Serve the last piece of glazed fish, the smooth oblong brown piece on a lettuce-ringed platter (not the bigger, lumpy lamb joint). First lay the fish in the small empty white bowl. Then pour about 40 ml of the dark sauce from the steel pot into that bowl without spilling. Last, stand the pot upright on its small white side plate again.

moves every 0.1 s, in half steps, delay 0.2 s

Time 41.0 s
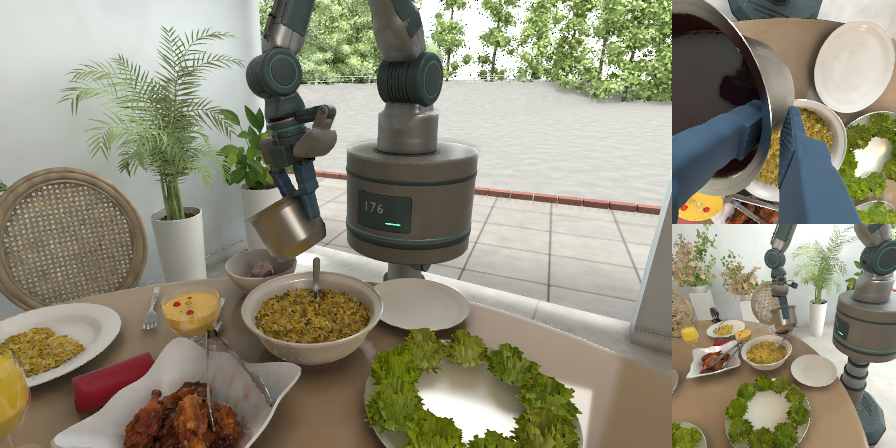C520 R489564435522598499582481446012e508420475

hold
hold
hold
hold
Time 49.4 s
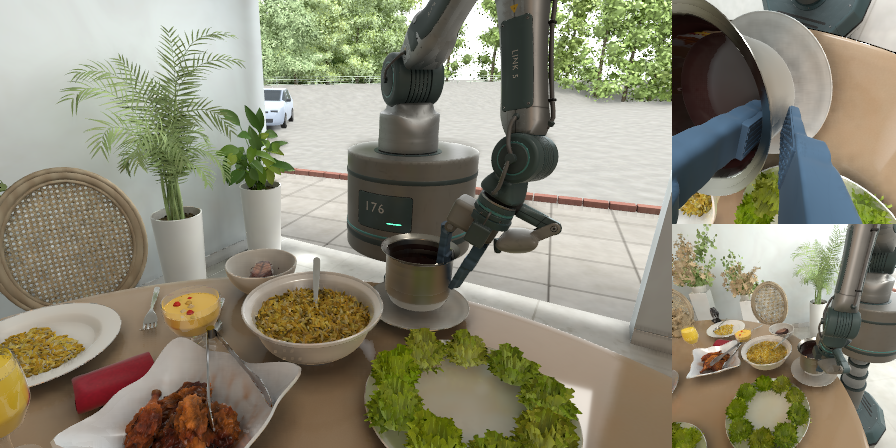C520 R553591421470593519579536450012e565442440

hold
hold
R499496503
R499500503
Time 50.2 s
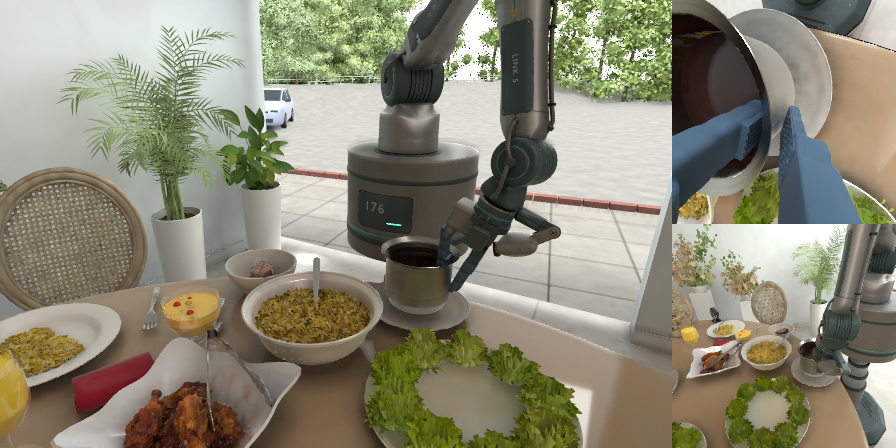C520 R553594421470593519579536450012e565444439

R499508503
R499502503
hold
hold
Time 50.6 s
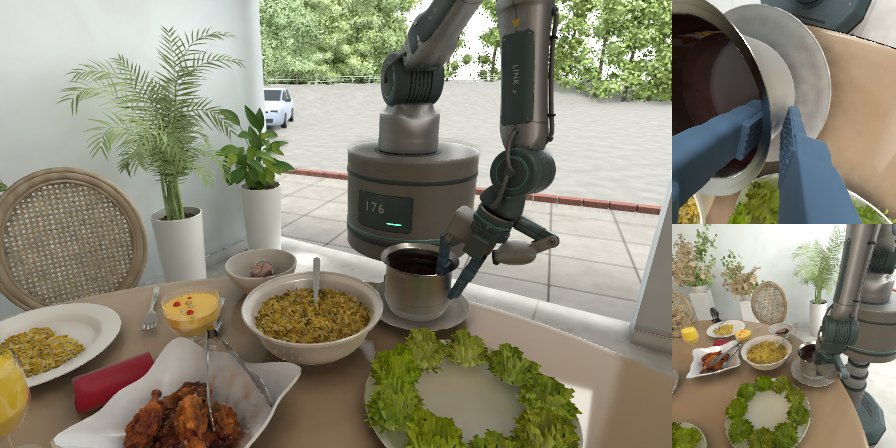C520 R553597421470593520579536450012e566446438

hold
R499498503500500500520
hold
hold
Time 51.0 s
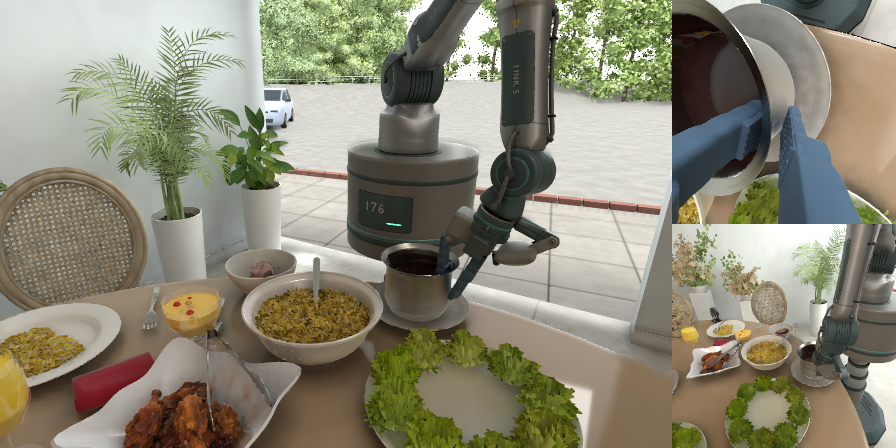C520 R553597421470593520579536450012e566446437

hold
hold
hold
R501498502500500500513
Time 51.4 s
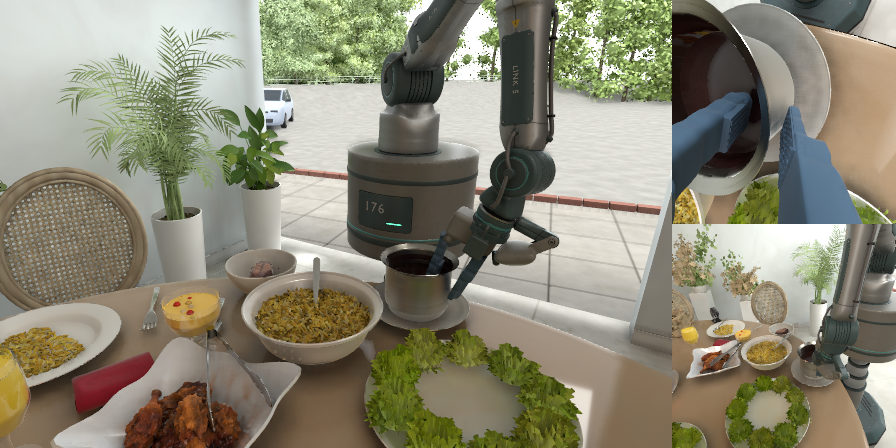C520 R553597421470593520579536450032e566446437

R504498498
R505492497
R510480498
R515462493
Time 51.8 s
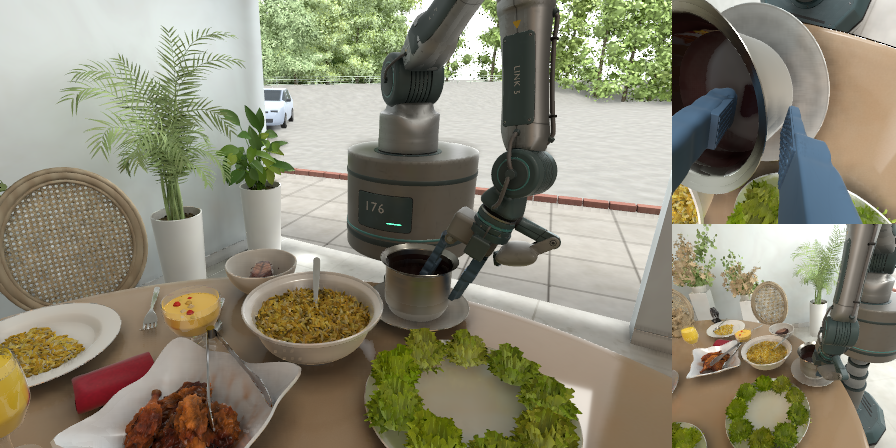C520 R554597420470593520579536450045e566446437

R520444491
R525430486500500500510
R526420486
R525416486500500500535
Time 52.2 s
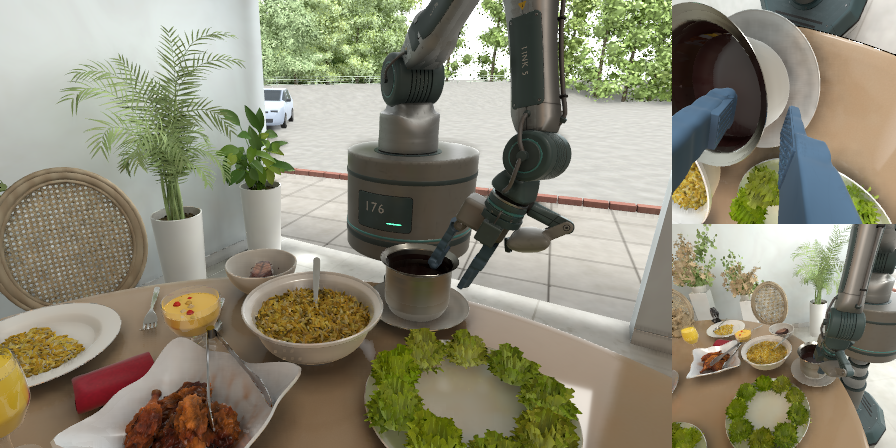C520 R557588419470593519579536450045e567442441

R525416486
R521426488501500502521
R515444493
R507466497
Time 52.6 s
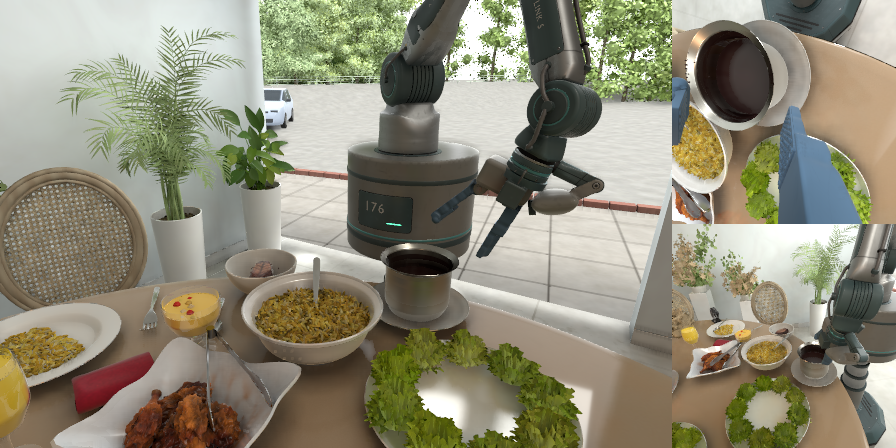C520 R563570415469593519579536450089e567430452

hold
R501496502
hold
hold
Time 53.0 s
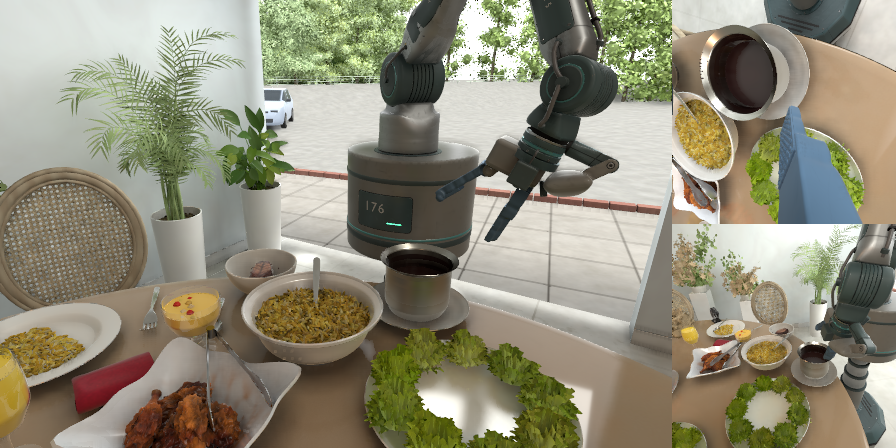C520 R564565414469593520579537450090e567428454

hold
hold
hold
hold
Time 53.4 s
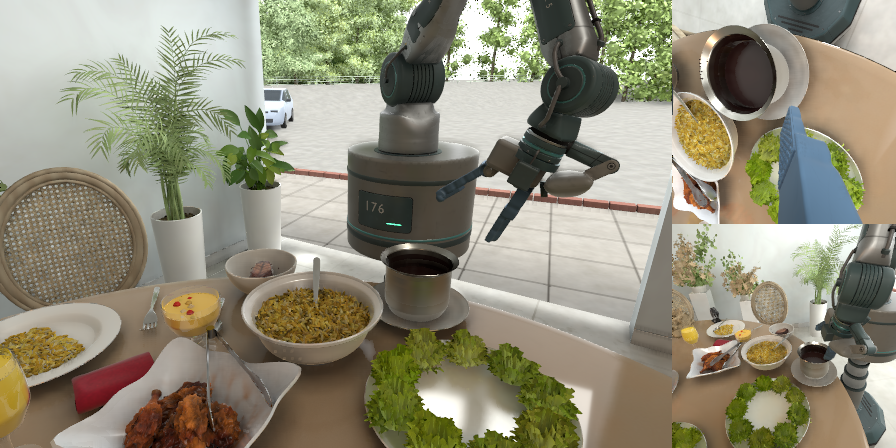C520 R564566414469593520579537450090e567428454

hold
hold
hold
hold
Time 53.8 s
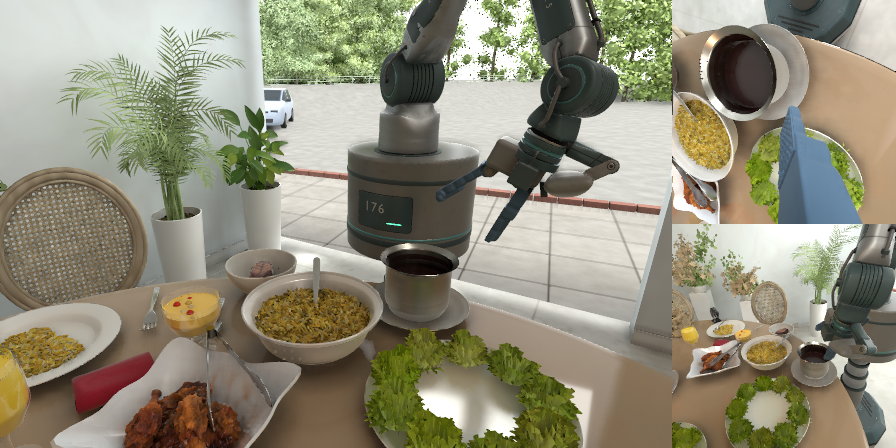C520 R564566414469593520579537450090e567428454

hold
hold
hold
hold
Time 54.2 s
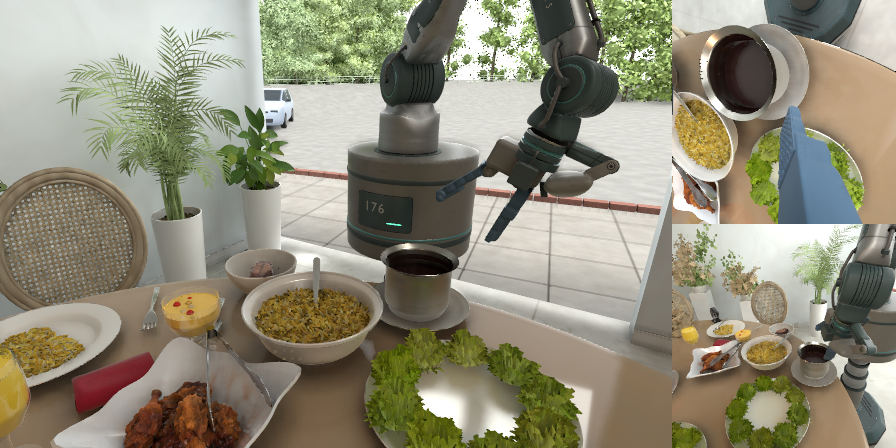C520 R564566414469593520579537450090e567428454

hold
hold
hold
hold
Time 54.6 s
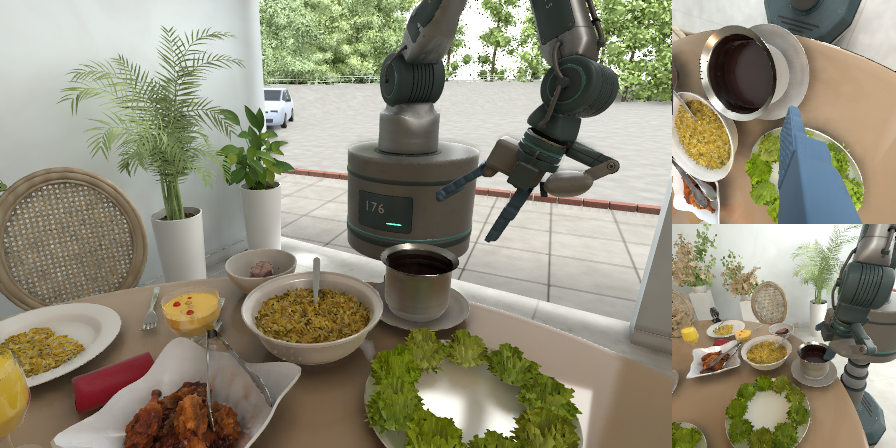C520 R564566414469593520579537450090e567428454

hold
hold
hold
hold
